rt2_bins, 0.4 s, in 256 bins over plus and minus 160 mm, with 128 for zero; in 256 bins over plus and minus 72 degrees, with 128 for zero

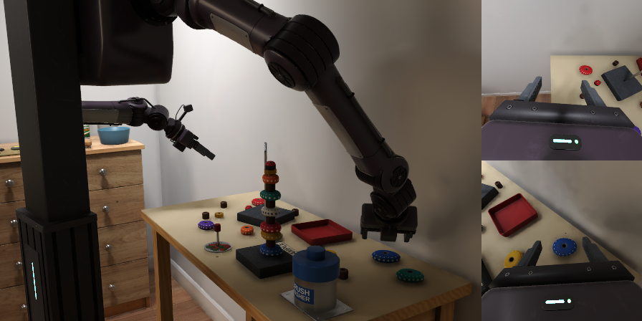R 468 -446 829, 63 41 -66, 54 -84 0, 82. L 507 254 927, 71 -29 -64, -36 -93 2, 79. Base. Camera -467 -968 1214, 67 72 -20, 73 -68 -2

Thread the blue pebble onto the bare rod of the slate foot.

0 130 130 118 127 128 127 65 134 122 123 131 130 128 72 128 128 128
